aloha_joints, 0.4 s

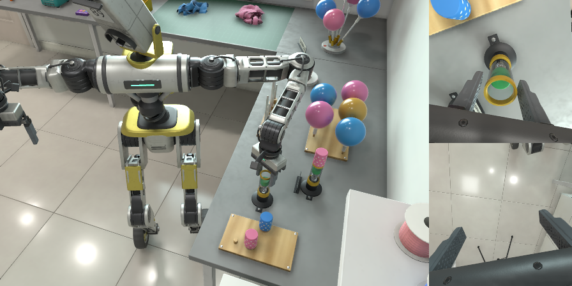R joints 77 89 -46 124 -71 116 -140, 283 -370 318, 0 0 -100, 0 100 0, 110. L joints 82 97 -95 126 -96 80 -23, 289 396 125, 0 0 -100, -79 -61 0, 51. Torso joints 413. Base. Camera 1044 206 1030, -72 2 -70, 3 100 -1
[1.438, 1.687, -1.652, 2.202, -1.683, 1.394, -0.393, 0.47, 1.345, 1.549, -0.795, 2.170, -1.242, 2.021, -2.446, 1.00, 0.413, 0.000, 0.000, 0.000]

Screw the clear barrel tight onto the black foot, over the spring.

[1.442, 1.688, -1.656, 2.200, -1.681, 1.390, 0.502, 0.47, 1.352, 1.550, -0.804, 2.171, -1.243, 2.018, -2.447, 1.00, 0.414, 0.000, 0.000, 0.000]
